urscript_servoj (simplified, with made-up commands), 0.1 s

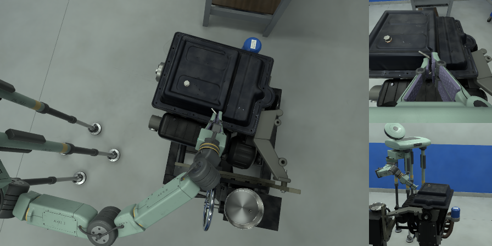R joints -37 92 -67 55 -69 68 -39, 403 734 1033, -50 62 -60, 78 63 -1, 4. Torso joints 617. Camera 476 552 1885, -14 9 -99, 56 83 0
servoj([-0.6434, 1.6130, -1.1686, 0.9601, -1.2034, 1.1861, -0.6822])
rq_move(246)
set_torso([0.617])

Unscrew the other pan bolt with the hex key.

servoj([-0.5192, 1.6678, -1.2992, 1.2654, -1.3942, 0.9484, -0.1903])
rq_move(255)
